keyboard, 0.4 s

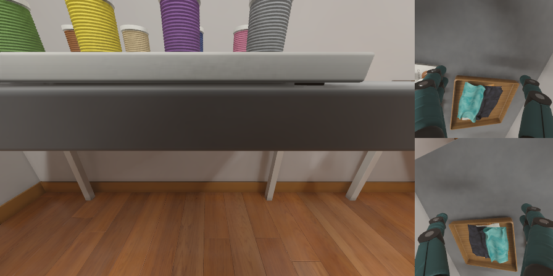R 270 -190 363, 5 97 23, -16 24 -96, 126, tips 0 -76 145, 12 74 146, -12 74 146. L -267 -192 365, -3 97 24, -17 -24 96, 126, tips 0 75 145, 12 -74 146, -12 -74 147. Base. Head 0 23. Camera 4, 0 39 92, 100 0 0

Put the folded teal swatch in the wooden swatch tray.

esc
